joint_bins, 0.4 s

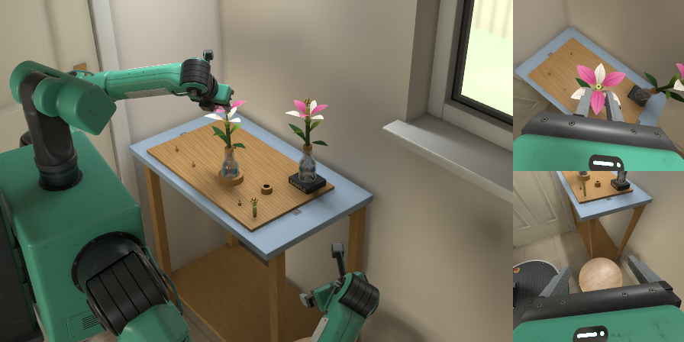R joints 17 31 -11 113 -104 82 -54, 545 -173 93, 22 75 -62, 97 -16 16, 110. L joints 73 66 -62 117 -132 99 79, 604 430 265, 51 40 -76, 61 -79 0, 27. Torso joints 590. Base. Camera -153 -1129 1209, 40 73 -56, 86 -50 -3

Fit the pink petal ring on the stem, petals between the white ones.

128 128 128 128 128 128 128 255 125 129 127 128 125 125 130 56 128 128 128 128
